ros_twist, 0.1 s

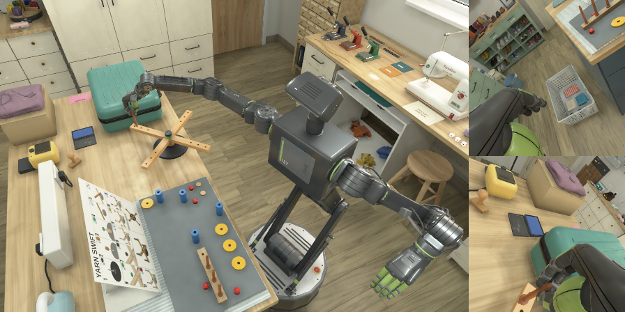R 385 -778 185, 2 -4 -100, 52 -86 4, 0, tips 15 41 124, 24 57 126, 6 50 125, -10 43 55, -22 42 50. L 200 473 206, 0 1 -100, -98 17 0, 96, tips 15 12 123, 21 -106 124, 4 -106 125, -13 -107 122, -28 -104 102. Base. Camera 814 460 1150, -46 -52 -72, -75 66 0

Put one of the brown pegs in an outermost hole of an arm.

right_twist: {linear: {x: -0.023, y: -0.113, z: -0.047}, angular: {x: -0.07, y: -0.02, z: -0.30}}
right_gripper: {position: 0.000}
right_thumb: {thumb_x: 0.000, thumb_y: 0.000, thumb_z: 0.000}
right_index: {index_x: 0.000, index_y: 0.000, index_z: 0.000}
right_middle: {middle_x: 0.000, middle_y: 0.000, middle_z: 0.000}
right_ring: {ring_x: 0.000, ring_y: 0.000, ring_z: 0.000}
right_little: {little_x: 0.000, little_y: 0.000, little_z: 0.000}
left_twist: {linear: {x: 0.004, y: -0.003, z: 0.001}, angular: {x: 0.00, y: 0.00, z: 0.00}}
left_gripper: {position: 0.096}
left_thumb: {thumb_x: 0.000, thumb_y: 0.000, thumb_z: 0.000}
left_index: {index_x: 0.000, index_y: 0.000, index_z: 0.000}
left_middle: {middle_x: 0.000, middle_y: 0.000, middle_z: 0.000}
left_ring: {ring_x: 0.000, ring_y: 0.000, ring_z: 0.000}
left_little: {little_x: 0.000, little_y: 0.000, little_z: 0.000}
cmd_vel: {linear: {x: 0.000, y: 0.000}, angular: {z: 0.00}}
